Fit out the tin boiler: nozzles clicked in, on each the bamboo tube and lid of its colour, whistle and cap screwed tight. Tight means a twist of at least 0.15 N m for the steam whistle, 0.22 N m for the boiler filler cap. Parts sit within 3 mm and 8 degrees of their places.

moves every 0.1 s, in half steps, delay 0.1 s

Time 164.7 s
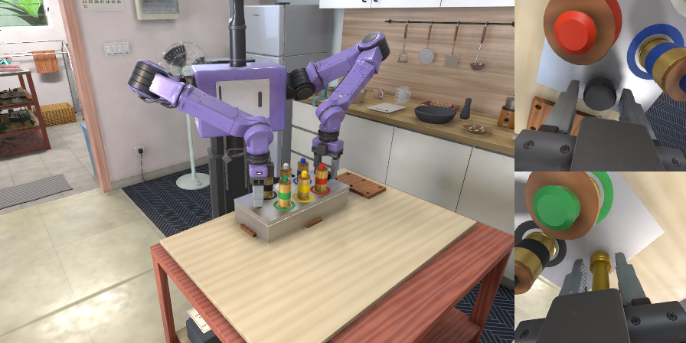C525 R499626481500600500517500401040e423538496 L558626527500600500416500554054e603525581

R500500500500348500500e478550488 L500500500500346500500e457446482
R500500500500348500500 L500500500500348500500
R500500500500348500500e482548491 L500498500500348500500e445446483
R500500500500348500500 L500498500500346500500
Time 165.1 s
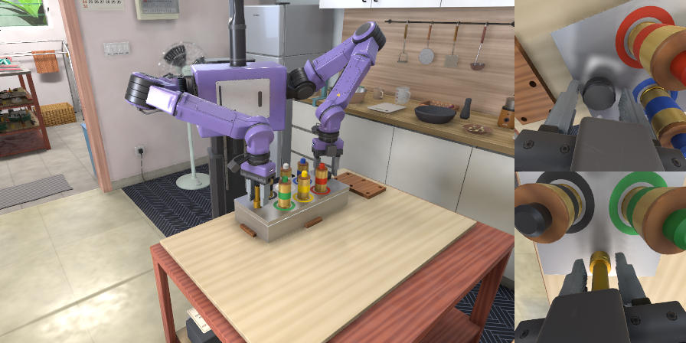C525 R499626481500600500583500444040e420546494 L558626527500600500403500475054e596517578

R500500500500348500500e485546494 L500498500500346500500e433446479
R500500500500348500500 L500500500500346500500
R498500499500348500500e487544496 L500500500500346500500e425450477
R498500499500350500500 L502500501500346500500
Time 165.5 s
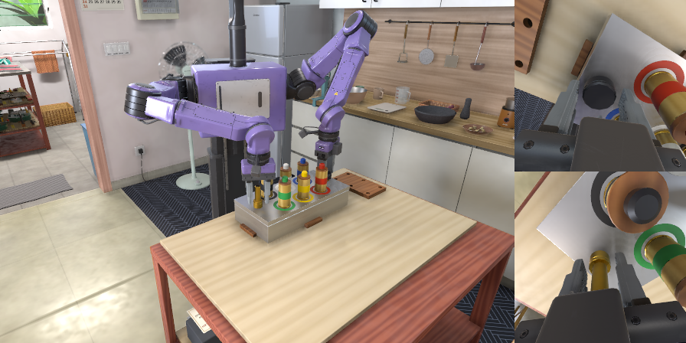C525 R499626481500600500597500522040e419553493 L558626527500600500452500412054e586508575

R498500499500348500500e490544499 L500500500500348500500e420458476
R500500500500354500500 L500498500500348500500
R500500500500378500500 L500500500500348500500e386462469
R500500500500410500461 L500500500500352500500e370466466
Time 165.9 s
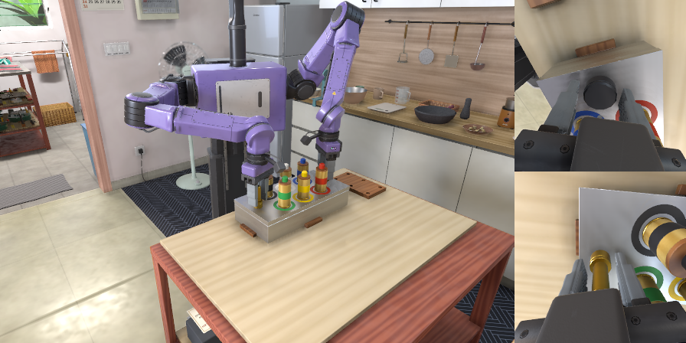C525 R499626481500600500551500586040e417559493 L558626527500600500532501405054e573501571

R500500500501446498500 L501500498499376498500
L501498496499408498500e414488481
L501498498498446499500
R498500499500496500500
